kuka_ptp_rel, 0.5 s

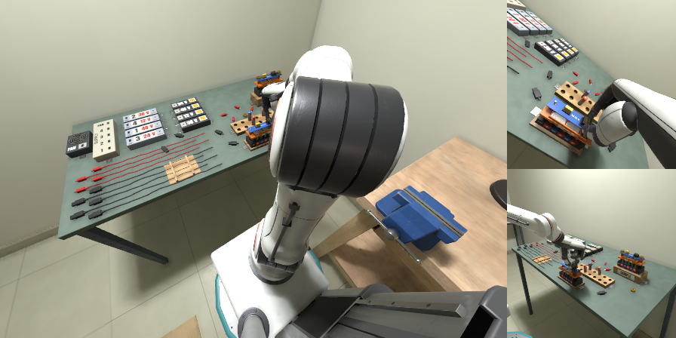R joints 46 -4 115 26 52 -81, 495 -287 118, 7 -2 -100, 100 -4 7, 4, tips 23 48 177, 23 84 178, 9 64 89, -14 61 80, -31 59 72. Torso joints 351. Base. Camera 2 116 589, 50 -32 -80, -54 -84 0

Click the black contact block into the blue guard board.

PTP_REL {A1 -0.07, A2 0.22, A3 0.55, A4 0.59, A5 -0.82, A6 -0.35}
GRIP(0.0)
SET_thumb({thumb_x 0.7, thumb_y 14.3, thumb_z -6.9})
SET_index({index_x 2.3, index_y -13.9, index_z -6.4})
SET_middle({middle_x 0.1, middle_y 0.0, middle_z 1.1})
